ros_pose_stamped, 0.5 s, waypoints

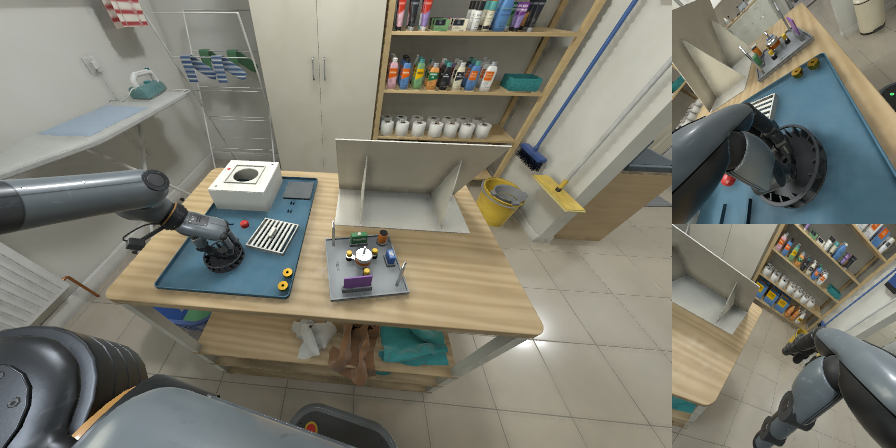R 380 -419 372, 1 0 -100, 100 0 1, 96, tips 17 -13 122, 29 106 123, 6 107 125, -18 107 121. L 410 411 24, 1 0 -100, -45 89 -1, 8, tips 17 -35 123, 25 -61 124, 6 -59 124, -13 -41 61. Base. Head 15 45. Camera 129 20 512, 68 18 -71, 25 -97 0
right_pose: {position: {x: 0.3802, y: -0.4186, z: 0.3719}, orientation: {x: 0.705, y: 0.709, z: 0.003, w: 0.003}}
right_gripper: {position: 0.0960}
right_thumb: {thumb_x: 0.0169, thumb_y: -0.0127, thumb_z: 0.1219}
right_index: {index_x: 0.0291, index_y: 0.1060, index_z: 0.1235}
right_middle: {middle_x: 0.0056, middle_y: 0.1070, middle_z: 0.1246}
right_ring: {ring_x: -0.0180, ring_y: 0.1068, ring_z: 0.1211}
left_pose: {position: {x: 0.4098, y: 0.4110, z: 0.0238}, orientation: {x: -0.234, y: 0.972, z: -0.002, w: 0.002}}
left_gripper: {position: 0.0084}
left_thumb: {thumb_x: 0.0173, thumb_y: -0.0352, thumb_z: 0.1229}
left_index: {index_x: 0.0248, index_y: -0.0612, index_z: 0.1243}
left_middle: {middle_x: 0.0056, middle_y: -0.0590, middle_z: 0.1244}
left_ring: {ring_x: -0.0133, ring_y: -0.0408, ring_z: 0.0611}
base: {forward: 0.0000, left: 0.0000, turn_left: 0.000}
head: {pan: 0.254, tilt: 0.790}

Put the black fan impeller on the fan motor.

right_pose: {position: {x: 0.3803, y: -0.4187, z: 0.3717}, orientation: {x: 0.705, y: 0.709, z: 0.003, w: 0.003}}
right_thumb: {thumb_x: 0.0168, thumb_y: -0.0127, thumb_z: 0.1219}
right_index: {index_x: 0.0291, index_y: 0.1059, index_z: 0.1235}
left_pose: {position: {x: 0.4075, y: 0.4011, z: 0.0538}, orientation: {x: -0.217, y: 0.976, z: -0.003, w: 0.002}}
left_gripper: {position: 0.0000}
left_thumb: {thumb_x: 0.0183, thumb_y: -0.0513, thumb_z: 0.1178}
left_index: {index_x: 0.0238, index_y: -0.0524, index_z: 0.1214}
left_middle: {middle_x: 0.0056, middle_y: -0.0508, middle_z: 0.1208}
left_ring: {ring_x: -0.0133, ring_y: -0.0418, ring_z: 0.0570}
